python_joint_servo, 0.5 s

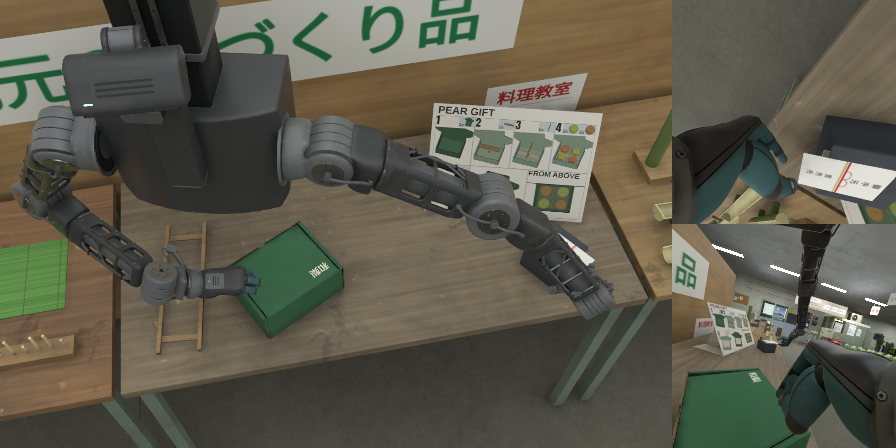R joints -19 36 -52 125 70 -49 -53, 66 51 971, -38 43 -82, 5 89 44, 0, tips 21 44 80, 17 48 125, 6 44 74, -10 40 66. L joints 0 72 -75 33 95 -45 -26, -61 854 883, -95 18 -27, -32 -34 89, 14, tips 15 -27 125, 15 -67 125, 7 -44 74, -10 -40 67. Torso joints 534. Base. Camera 854 368 2349, -57 -8 -82, -9 99 -4
right.servo_j([-0.331, 0.636, -0.900, 2.182, 1.215, -0.858, -0.931])
right.gripper.move(0.000)
right.move_thumb(0.021, 0.044, 0.080)
right.move_index(0.017, 0.048, 0.125)
right.move_middle(0.006, 0.044, 0.074)
right.move_ring(-0.010, 0.040, 0.066)
left.servo_j([0.003, 1.262, -1.313, 0.574, 1.663, -0.783, -0.461])
left.gripper.move(0.014)
left.move_thumb(0.015, -0.027, 0.125)
left.move_index(0.015, -0.067, 0.125)
left.move_middle(0.007, -0.044, 0.074)
left.move_ring(-0.010, -0.040, 0.067)
torso.move(0.534)
base.move(0.000, 0.000, 0.000)

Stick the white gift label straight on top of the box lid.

right.move_thumb(0.022, 0.044, 0.080)
left.servo_j([-0.066, 1.327, -1.344, 0.748, 1.629, -0.712, -0.311])
left.gripper.move(0.010)
left.move_thumb(0.015, -0.028, 0.124)
left.move_index(0.015, -0.065, 0.125)
left.move_middle(0.007, -0.043, 0.075)
left.move_ring(-0.010, -0.040, 0.066)
